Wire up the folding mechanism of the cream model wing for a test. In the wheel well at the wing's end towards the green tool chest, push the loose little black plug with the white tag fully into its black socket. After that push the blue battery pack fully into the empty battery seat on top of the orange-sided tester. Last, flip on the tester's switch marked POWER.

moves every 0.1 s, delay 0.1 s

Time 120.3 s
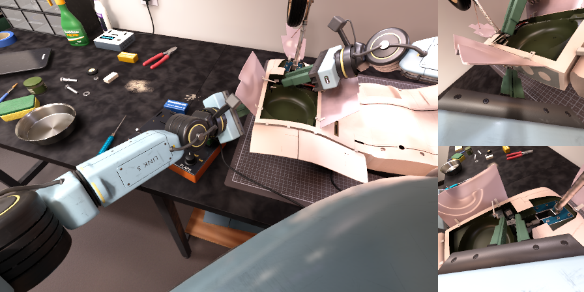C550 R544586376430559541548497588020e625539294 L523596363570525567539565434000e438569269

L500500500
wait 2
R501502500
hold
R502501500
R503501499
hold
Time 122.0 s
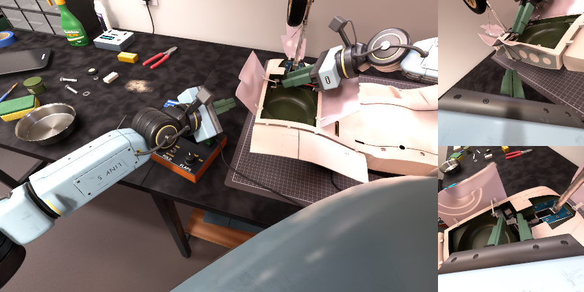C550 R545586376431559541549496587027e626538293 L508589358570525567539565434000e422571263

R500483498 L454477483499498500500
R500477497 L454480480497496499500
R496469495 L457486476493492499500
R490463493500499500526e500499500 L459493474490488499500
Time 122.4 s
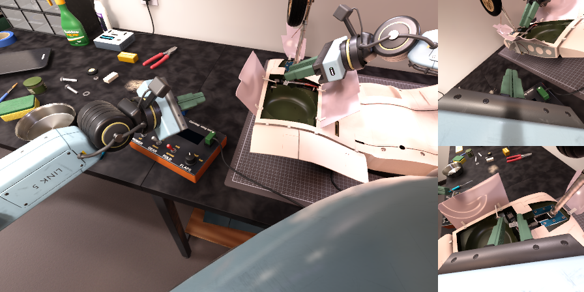C550 R545581376431559541549496587027e626538292 L491580352569526568540564435000e405569254

R482459491499499499500e497499507 L463499474489486498500
R475460492498499497500 L466503475488486498500
R464471496497498494500 L469504475488485498500
R456484501496497492500 L469504475488485498500
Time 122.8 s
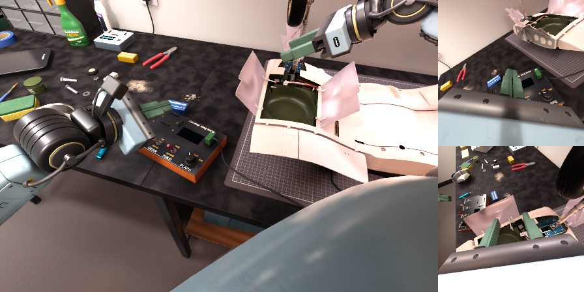C550 R537563372431561540548496588052e625537295 L472578340555537575555552434000e396574241

R450493504495496490500 L469504475488486498500
R450498505495496489500 L469504475487486499500
R450505505495497489500 L470504474487485499500e487495483
R452511506495497490500 L470504473488485498500e486494482
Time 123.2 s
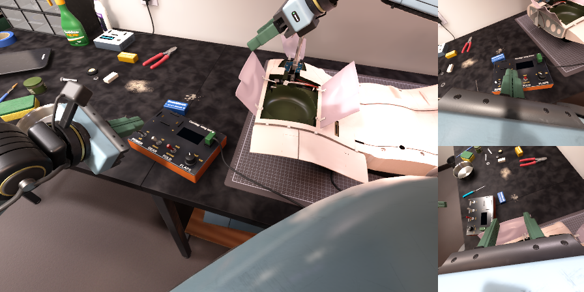C550 R517558373439573531542496591053e613529314 L459579328539549577570539440000e391576232

R456519506495497491500 L469504473488486498500
R460525506495497491500e458489529 L469504473488486499500
R465530506496497492500 L470503473488486499500
R469534507497498494500 L470503473488486499500
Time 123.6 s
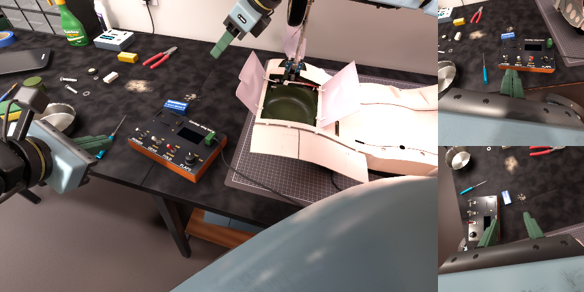C550 R498566375449583523537498593053e594524330 L446581317524562574582527450000e386573224

R472538506497498494500 L470504473487486498500
R473538506497498494500 L469503473487485498500
R472538506497498494500 L469503472488485499500
R472538506498498495500 L470503471488486499500
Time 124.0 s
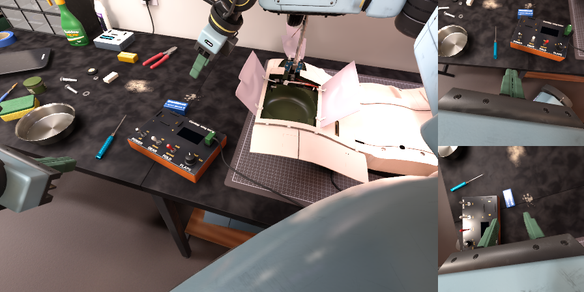C550 R485582378457589517534499594053e578526338 L432582305511575565592517465000e381569217

R475535506498498495500 L470503471488486499500
R479530505498499496500 L471503472488486499500
R484522504499499497500 L474502475489487499500
R490514502499499498500 L477502478491489499500
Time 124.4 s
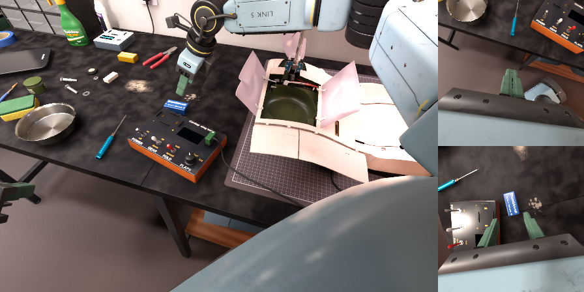C550 R474597380463592512531500595053e562531342 L419583292499585552598511483000e377565209

R496506501 L483501484493492499500
R499501501 L490501489495495499500
L495500495
hold
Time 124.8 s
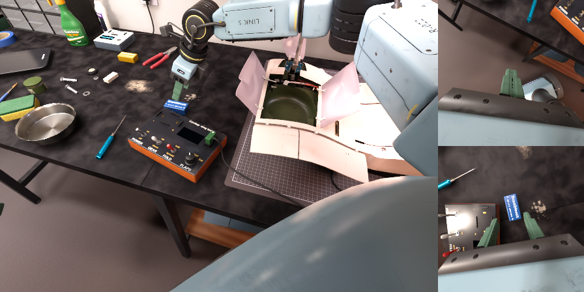C550 R472601381465593511530500595053e557533343 L412584285495590542600508495000e375562204

hold
R500500500
hold
hold
R498505501500500500496
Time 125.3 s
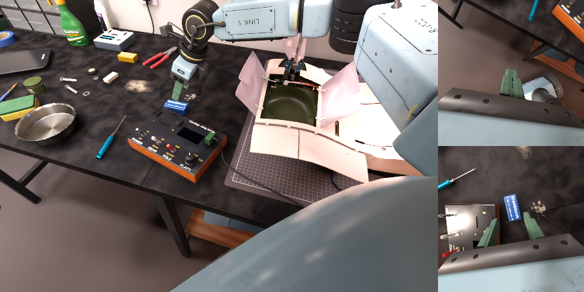C550 R472601381465593511530500595053e557533343 L412584285495591542600508495000e375561204

R496512502500499500500
R494519504
R492523506501498500500
R492522505
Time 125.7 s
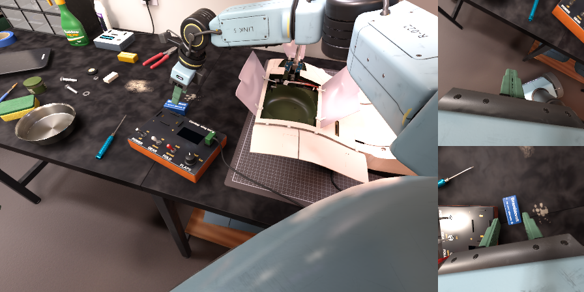C550 R470606382465593511529500596049e555535343 L412584285495591542600508495000e375561204

R493519504
R494516503500500501500
R495514502
R496512502
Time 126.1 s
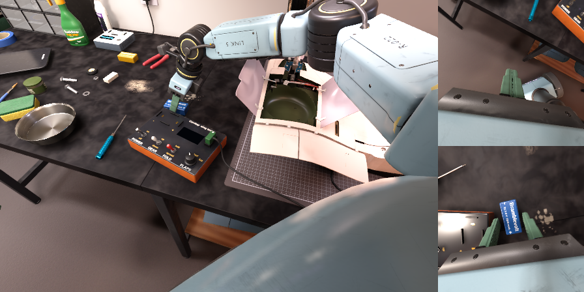C550 R467614383464593511528500596049e550540342 L412584285495591542600508495000e375561204

R496509502
R498506501
hold
hold
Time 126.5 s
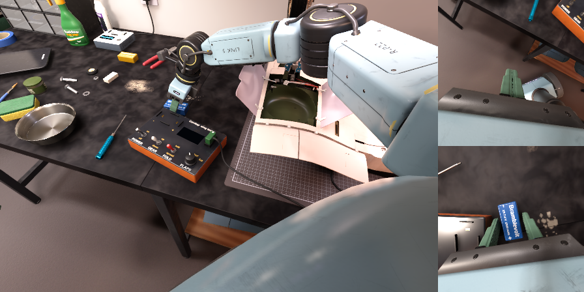C550 R466618384464593511528500596049e547543342 L412584285495591542600508495000e375561204

R500500500500500500460
R500500500500500500460
R500500500500500500460
hold
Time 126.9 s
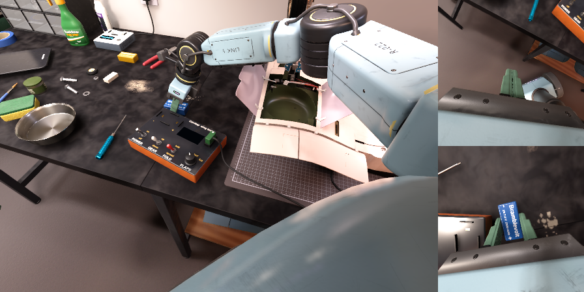C550 R465618384464593511528500596035e547543342 L412584285495591542600508495000e375561204

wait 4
R500492500
R500484500e501488502
R500473499
R500468497
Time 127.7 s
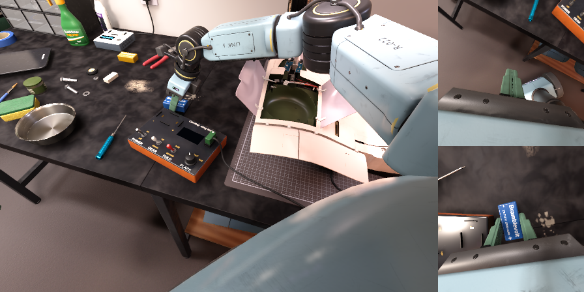C550 R465614384464593511528500596035e548541342 L412584285495591542600508495000e375561204

R500472487500504500500
R499481476500508500500
R499490468500511500500
R498496465499512500500
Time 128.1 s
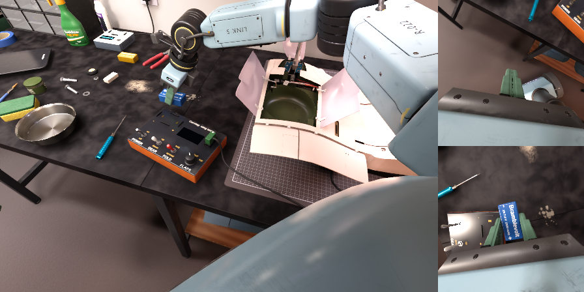C550 R465603377465593514536499593035e552533343 L412584285495591542600508495000e375561204

R499501467499511500500
R499503473500509500500
R499505484500506500500
R500508494
